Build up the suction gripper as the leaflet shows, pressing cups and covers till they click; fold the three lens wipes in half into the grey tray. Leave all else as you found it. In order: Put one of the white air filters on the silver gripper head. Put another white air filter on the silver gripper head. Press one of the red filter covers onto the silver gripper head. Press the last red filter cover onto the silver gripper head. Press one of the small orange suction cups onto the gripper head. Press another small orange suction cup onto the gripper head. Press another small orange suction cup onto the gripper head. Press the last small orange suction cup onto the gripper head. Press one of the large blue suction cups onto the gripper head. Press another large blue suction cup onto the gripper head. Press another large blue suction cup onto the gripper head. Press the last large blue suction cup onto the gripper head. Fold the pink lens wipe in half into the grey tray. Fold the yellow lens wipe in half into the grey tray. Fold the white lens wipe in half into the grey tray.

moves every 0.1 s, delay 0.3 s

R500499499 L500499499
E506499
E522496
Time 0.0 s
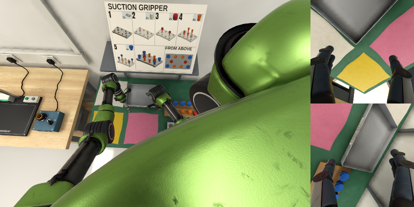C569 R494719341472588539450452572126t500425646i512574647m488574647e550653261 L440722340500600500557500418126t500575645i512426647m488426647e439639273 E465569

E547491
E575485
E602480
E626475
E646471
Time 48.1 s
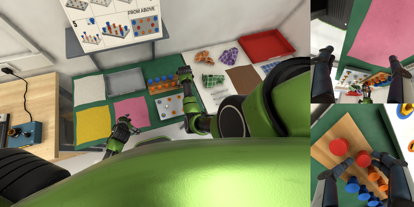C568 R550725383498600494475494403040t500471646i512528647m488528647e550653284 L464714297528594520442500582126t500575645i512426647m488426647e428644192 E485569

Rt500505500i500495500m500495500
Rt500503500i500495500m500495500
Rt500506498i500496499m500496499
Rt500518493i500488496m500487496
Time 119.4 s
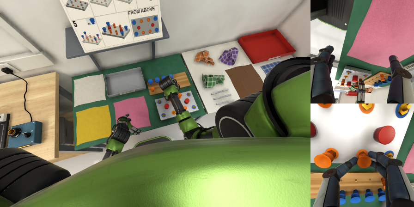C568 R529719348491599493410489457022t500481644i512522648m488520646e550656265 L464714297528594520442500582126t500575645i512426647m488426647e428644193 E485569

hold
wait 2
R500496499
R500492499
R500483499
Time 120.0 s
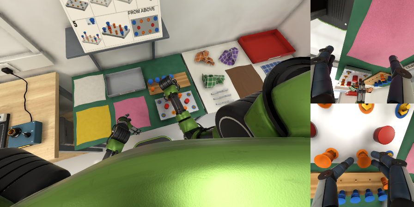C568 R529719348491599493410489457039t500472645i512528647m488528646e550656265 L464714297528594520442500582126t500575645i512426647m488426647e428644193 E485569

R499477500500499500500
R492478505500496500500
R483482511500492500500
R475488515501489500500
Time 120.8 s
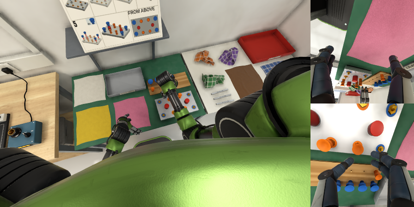C569 R529708347492599493414490450039t500471645i512528647m488528646e555653264 L469712293528594520443500582126t500575645i512426647m488426647e434642189 E485569

R471499517501484501500
R471499518501484501500
R471500517502484500500
R472503517502486500500
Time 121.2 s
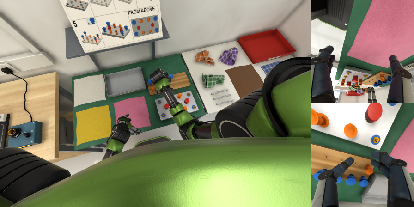C568 R514709357494599492423490436039t500471645i512528647m488528646e545655274 L464714297528594520442500582126t500575645i512426647m488426647e428644193 E485569

R472506517501488500500
R475510515501491500500
R478513513501494501500
R485513509
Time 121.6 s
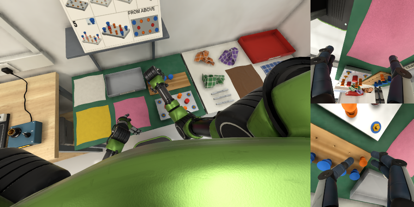C568 R505710363495600492436491424039t500471645i512528647m488528646e541654280 L464714297528594520442500582126t500575645i512426647m488426647e428644192 E485569

R490510505
R496506502500499500500
hold
hold
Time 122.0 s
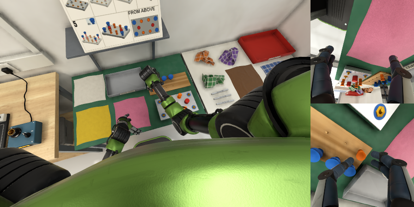C568 R497714368495600493443491418039t500471645i512528647m488528646e537652285 L464714297528594520442500582126t500575645i512426647m488426647e428644192 E485569

hold
R501502501
R501504502
R501508503
R501510502
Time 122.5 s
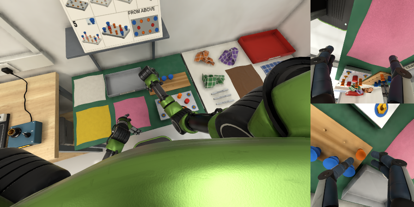C568 R496716368496600492444491418039t500471645i512528647m488528646e536652286 L464714297528594520442500582126t500575645i512426647m488426647e428644192 E485569

R501512501
R501513500
R501514499
R501514499
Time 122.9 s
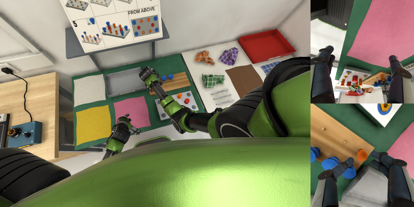C568 R496718369496600492444491418039t500471645i512528647m488528646e535651287 L464714297528594520442500582126t500575645i512426647m488426647e428644192 E485569

R501512499
R501509499
R501505499
hold
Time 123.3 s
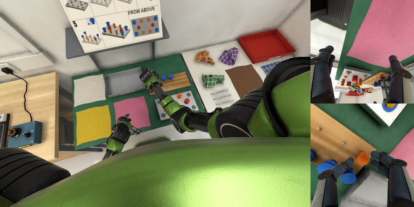C568 R496723370495600492444491418039t500471645i512528647m488528646e535651288 L464714297528594520442500582126t500575645i512426647m488426647e428644192 E485569

hold
R500500499
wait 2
Rt500504500i500494499m500495500
hold
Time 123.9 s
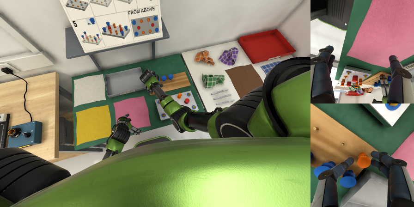C568 R496725370495600492444491418039t500471645i512528647m488528646e535651288 L464714297528594520442500582126t500575645i512426647m488426647e428644192 E485569

Rt500504500i500495500
Rt500504500i500496500m500495500
Rt500504500i500496500m500496500
Rt500504500i500495500m500496500
Rt500504500i500496500m500496500
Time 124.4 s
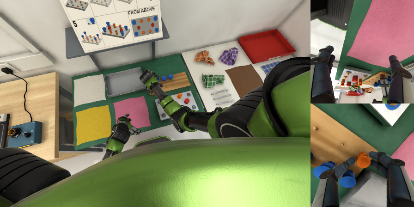C568 R496725369495600492444491418031t500475645i512523646m488524646e535651288 L464714297528594520442500582126t500575645i512426647m488426647e428644192 E485569

Rt500504500i500496500m500496500
Rt500504500i500495500m500496500
Rt500501500i500499500m500499500
Rt500511496i500492497m500492497
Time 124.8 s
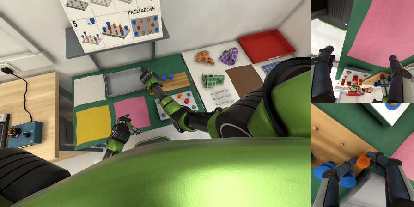C568 R496725370495600492444491418022t500480645i512519646m488519646e535651288 L464714297528594520442500582126t500575645i512426647m488426647e428644192 E485569

Rt500522490i500483493m500483493
Rt500529484i500477489m500477489
hold
Rt500526486i500477489m500476489
Rt500524488i500477490m500477490
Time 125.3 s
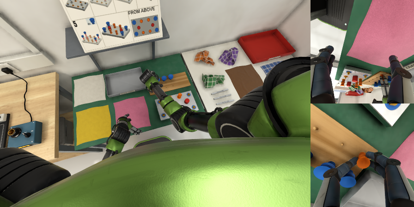C568 R496725370495600492444491418016t500483644i512516646m488517646e535651288 L464714297528594520442500582126t500575645i512426647m488426647e428644192 E485569

Rm500479491
Rt500520490i500479491m500481492
Rt500514494i500484494m500486495
hold
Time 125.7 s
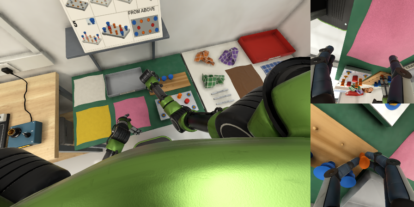C568 R496725369495600492444491418010t500487642i512515645m488514645e535651288 L464714297528594520442500582126t500575645i512426647m488426647e428644192 E485569

hold
R501497500
R501495500
R501489500
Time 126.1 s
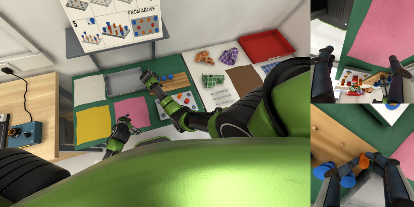C568 R496725369495600492444491418010t500487643i512514645m488514645e535651288 L464714297528594520442500582126t500575645i512426647m488426647e428644192 E485569

R501484499
R501478499t500516493i500483493m500485493
R502473498
R503469496
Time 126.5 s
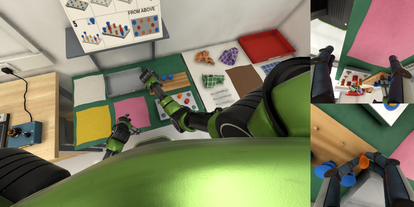C568 R496724370495600492444491418010t500487643i512514645m488514645e535651288 L464714297528594520442500582126t500575645i512426647m488426647e428644192 E485569

R505468493
R510471488
R514477482t500518492i500482492m500484493
R519484478t500520490i500480491m500482492
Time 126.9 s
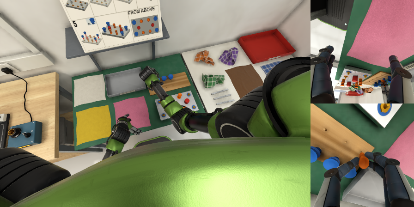C568 R496716369495600493444491418010t500487643i512514645m488513645e536652287 L464714297528594520442500582126t500575645i512426647m488426647e428644192 E485569

R521491475t500523488i500478489m500480490
R522495474499500500500
R522498473i500478489m500479490
R522499473i500478490
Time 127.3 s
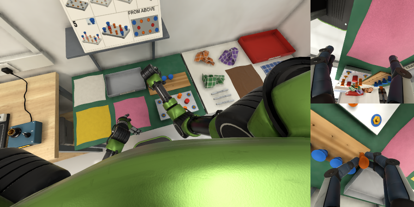C568 R500707364495600493444491418010t500487643i512514645m488513645e540653281 L464714297528594520442500582126t500575645i512426647m488426647e428644192 E485569

R523500472
R523500472
R523500472499500500500
R523499473
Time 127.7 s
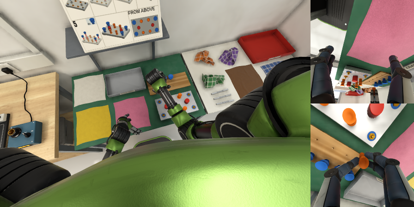C568 R507706356495600492444491418009t500487643i512514645m488513645e545655273 L464714297528594520442500582126t500575645i512426647m488426647e428644193 E485569

R523499473
R522500473499500499500
R522500473
R522500473
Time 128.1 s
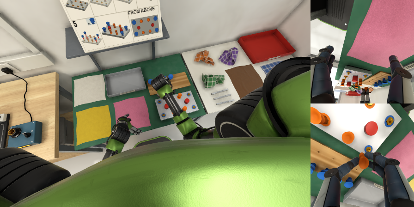C568 R515706347495600491444490418009t500487643i512513645m488512645e551656263 L464714297528594520442500582126t500575645i512426647m488426647e428644193 E485569

R523500472499500500500
R523500472
R522500473499500500500
R522502474
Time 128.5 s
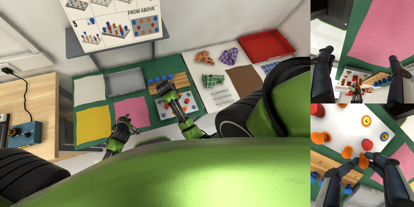C568 R521706339496599491444490418009t500487643i512513645m488512645e556655254 L464714297528594520442500582126t500575645i512426647m488426647e428644193 E485569

R521506475
R518512478
R515517481
R510519487
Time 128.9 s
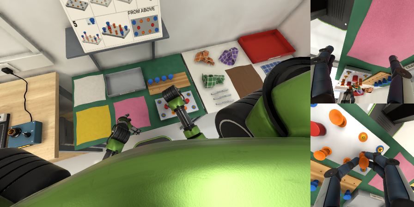C569 R535704326496599490443489418009t500487643i512513645m488512645e567651239 L470712293528594520443500582126t500575645i512426647m488426647e434642189 E485569

R507519492
R503515497
R502511498
Rt500518492i500481491m500483492
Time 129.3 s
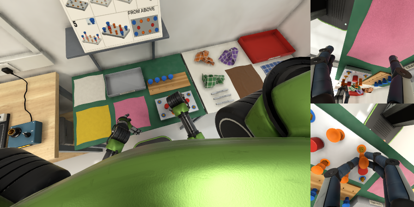C569 R541709318496599490443489418009t500487643i512513645m488512645e569648232 L470712293528594520443500582126t500575645i512426647m488426647e434642189 E485569

Rt500514495i500483493m500485494
hold
R500500500t500517494
hold
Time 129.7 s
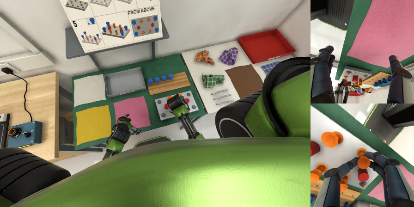C569 R542713318496599490443489418011t500486643i512514646m488513645e570648231 L470712293528594520443500582126t500575645i512426647m488426647e434642189 E485569

hold
R499500499502500500500t500519492i500484493m500486494
R499501498503500501500
R499501498503500501500
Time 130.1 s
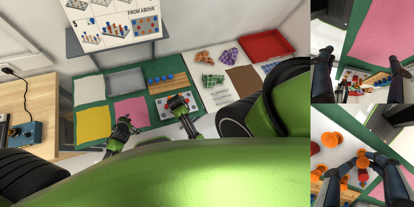C569 R542713318496599490443489418013t500483645i512514646m488513646e570648231 L470712293528594520443500582126t500575645i512426647m488426647e434642189 E485569

hold
R500501500
R500502500
R500503500
